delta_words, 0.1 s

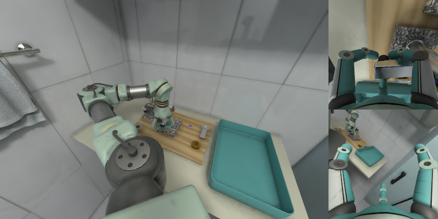R 362 171 -279, 3 7 100, 100 -7 -3, 142, tips 0 -82 147, 71 41 147, -71 41 147. L -7 477 499, 0 100 0, -16 0 99, 25, tips 0 21 132, 18 -10 132, -18 -11 132. Base. Head 72 35. Camera 576, 0 58 81, 100 -1 0

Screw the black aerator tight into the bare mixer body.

R right 0 tipaway 0 L away 1 ccw 1 close 1t500499500i500501500m501501499 B500500500
